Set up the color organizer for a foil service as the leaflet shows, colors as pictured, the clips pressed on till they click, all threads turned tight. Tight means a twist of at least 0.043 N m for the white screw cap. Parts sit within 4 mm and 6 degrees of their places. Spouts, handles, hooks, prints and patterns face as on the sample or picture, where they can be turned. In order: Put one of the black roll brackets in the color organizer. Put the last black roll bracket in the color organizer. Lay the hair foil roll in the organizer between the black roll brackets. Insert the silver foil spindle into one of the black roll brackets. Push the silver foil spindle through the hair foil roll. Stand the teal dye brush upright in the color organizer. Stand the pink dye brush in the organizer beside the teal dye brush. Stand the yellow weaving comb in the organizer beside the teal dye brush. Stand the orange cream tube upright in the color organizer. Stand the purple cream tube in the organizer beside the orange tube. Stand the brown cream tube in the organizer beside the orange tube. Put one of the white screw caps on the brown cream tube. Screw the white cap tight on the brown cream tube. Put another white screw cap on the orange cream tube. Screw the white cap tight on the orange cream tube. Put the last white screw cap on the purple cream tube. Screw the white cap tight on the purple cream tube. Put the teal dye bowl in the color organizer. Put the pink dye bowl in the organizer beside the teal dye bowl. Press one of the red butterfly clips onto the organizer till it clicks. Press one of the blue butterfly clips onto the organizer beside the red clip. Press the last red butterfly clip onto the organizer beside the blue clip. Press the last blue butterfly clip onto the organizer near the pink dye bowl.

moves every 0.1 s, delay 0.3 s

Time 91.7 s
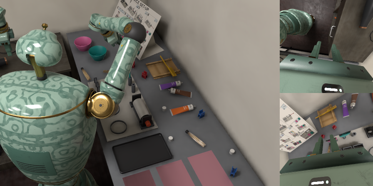C545 R484729569553579531520524405024e500668498 L340729545499600500469500595036e284697507

R533526516517514523500
R533530515516514523500
R533531515514514524500
R533532515513513525500
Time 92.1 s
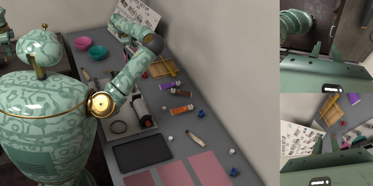C545 R498733576536582544491550414027e519679492 L340729545499600500469500595036e284697507

R533535515512513526500
R533536515510513527500
R533536515509513527500
R533536515507513527500
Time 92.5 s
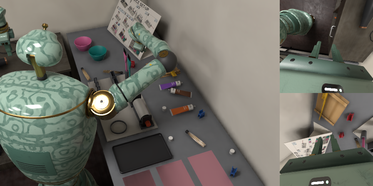C545 R512746583518581555456557431027e532696486 L340729545499600500469500595036e284697507

R533535515506512528500
R533535515505512529500
R532533515504511528500
R527529513503509524500
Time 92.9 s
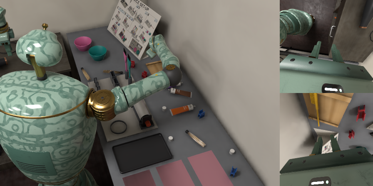C545 R526761589498577563425540448027e537711483 L340729545499600500469500595036e284697507

R521524511502507520500
R510514507501504512500
hold
hold
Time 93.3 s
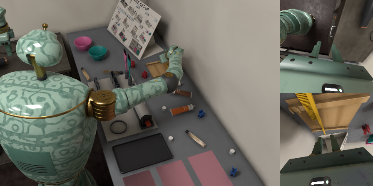C545 R539775595479570569408509463027e533725488 L340729545499600500469500595036e284697507

hold
R498508499
R498518499500499500500
R498522499
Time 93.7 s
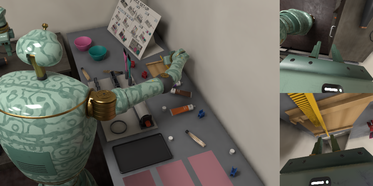C545 R542779597474566570406499466027e530729492 L340729545499600500469500595036e284696507

R499519499
R500511499
hold
hold
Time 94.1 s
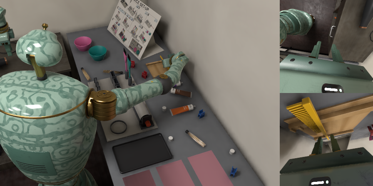C545 R541784597473566570406498465027e528732493 L340729545499600500469500595036e284697507

hold
R500500500500500499473
hold
R500499499500500500500
hold
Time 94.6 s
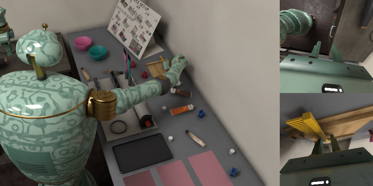C545 R541787597473566570406498465027e527734494 L340729545499600500469500595036e284696507

hold
hold
R499490499500500499500
R497479498500499497500
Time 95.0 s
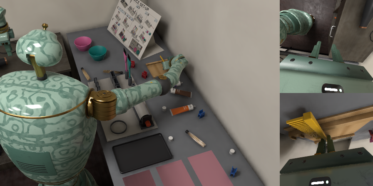C545 R541787597473566570406499465007e527734493 L340729545499600500469500595036e284696507

R492468491500496490500
R486463483499493482500
R480461475498491476500
R477461473497489474500
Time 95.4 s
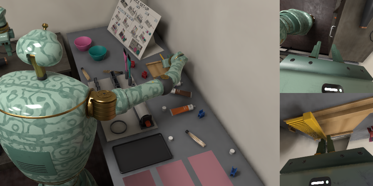C545 R540782596475567570407502465007e530732491 L340729545499600500469500595036e284697507

R476460472496488473500
R476459472494488472500
R477459472493487472500
R477458472491487472500
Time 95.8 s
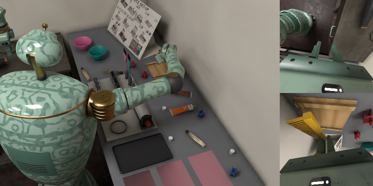C545 R533766587492575566418533453007e539717479 L340729545499600500469500595036e284696507

R477459472490487473500
R477458472489487474500e492466501
R476458472487486475500e488460503
R476457472485486475500e484457505
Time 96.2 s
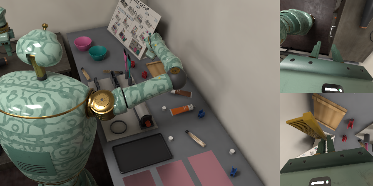C545 R524749575512580559446555436007e540705473 L340729545499600500469500595036e284696507

R476458471484487475500
R476457471483487476500
R477457471482487478500e474459505
R477457471481487478500e472462505
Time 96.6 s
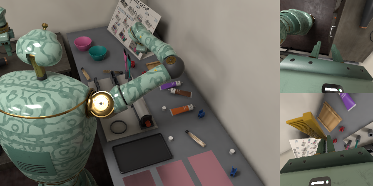C545 R514732563531582549481556419007e536690473 L340729545499600500469500595036e284696507

R476462471480487479500e471466506
R476471472479487480500e472471507
R478497475480489484500e479484512
R482524479483492487500e485495517
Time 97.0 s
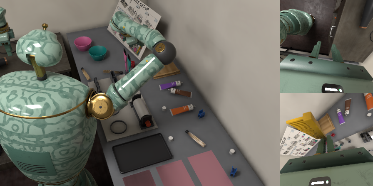C545 R504715551549579537512535407007e526674475 L340729545499600500469500595036e284697507

R488544486488495492500e493507521
R493553491492496495500e498516523
R496556495495497498500e501522524
R497556496e502526524
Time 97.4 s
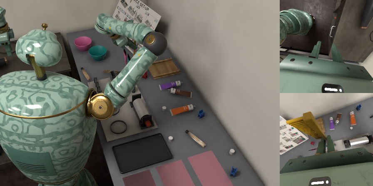C545 R496717541561575525530507405007e518666479 L340729545499600500469500595036e284696507

R498548498e503525520
R499538499500500500500e502521516
R500521499
R500508499
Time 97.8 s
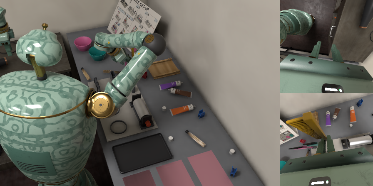C545 R495740540563574522533500406007e518674489 L340729545499600500469500595036e284696507

hold
hold
R500503500
R500507500
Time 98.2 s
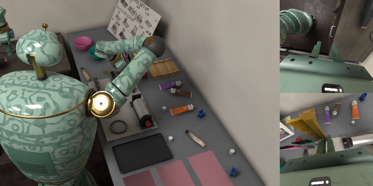C545 R495748540564574523533500406007e518680493 L340729545499600500469500595036e284697507

R500510500
R500512499
R500517499
R500522499
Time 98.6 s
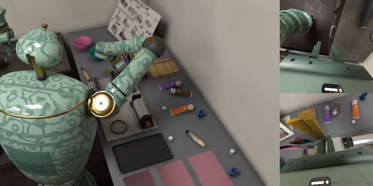C545 R495750540564574523533500406007e518681494 L340729545499600500469500595036e284697507

R500524500
R500523500
R500517499
R500510499
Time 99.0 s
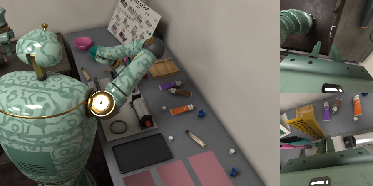C545 R495758540564574523533500406007e518685497 L340729545499600500469500595036e284697507

hold
hold
hold
R500500500500500500517
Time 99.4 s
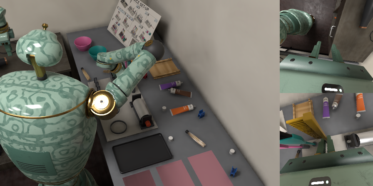C545 R495764540564574523533500406007e518689500 L340729545499600500469500595036e284697507

hold
hold
hold
hold
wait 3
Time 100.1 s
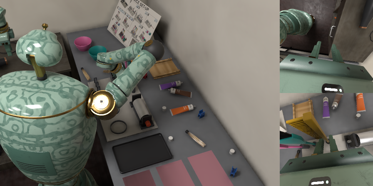C545 R495764540564574523533500406024e517689500 L340729545499600500469500595036e284697507

R497495498
R492490496
R487484495
R484479494
R484471494
R486464495
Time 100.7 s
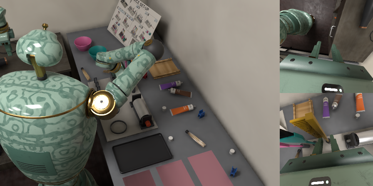C545 R493763540563574523533500406024e517688500 L340729545499600500469500595036e284697507

R492456496e497476486
R499450497e502475479
R509450496499500503500
R520458493498501506500
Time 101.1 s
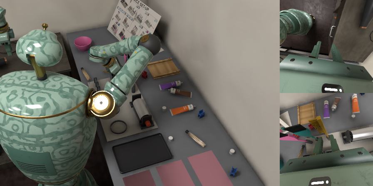C545 R487751537563574523534500406024e513680498 L340729545499600500469500595036e284697507

R533475488498502510500
R543492485497502513528
R547508483496501514500
R545519484496501514500e540540459
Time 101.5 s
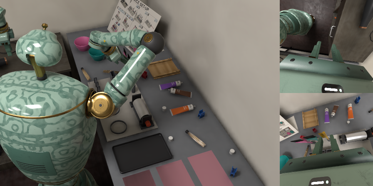C545 R490732535560577522533501406024e517672486 L340729545499600500469500595036e284697507

R542526484497502513500e534546463
R542530485497502512500
R541532485496502512500
R539532485496502512500e515542468
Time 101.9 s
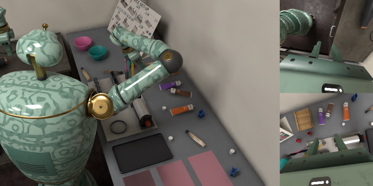C545 R508733529544588517532502405052e535682468 L340728545499600500469500595036e284697507

R539531485496502512500
R540530485496502512500
R539530485496502512500
R539531485496502512500
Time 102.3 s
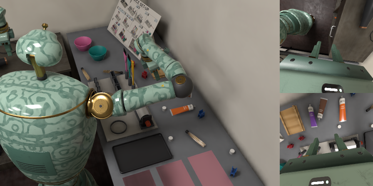C545 R525746523527596511529503404052e544701453 L340729545499600500469500595036e284696507

R540530485496502511500
R540530485496502511500
R540530485496502511500
R539529486496501511500
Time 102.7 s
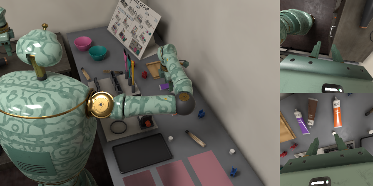C545 R542759517509600505526502403052e546712443 L340728545499600500469500595036e284697507

R533524488497501510500
R526519491498501507500
R515511494498501504500
hold
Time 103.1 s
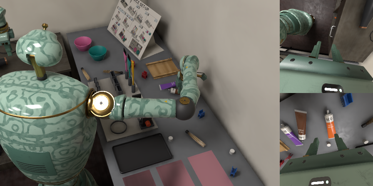C545 R558772511491600499523501403052e546715441 L340728545499600500469500595036e284696507

hold
hold
hold
hold
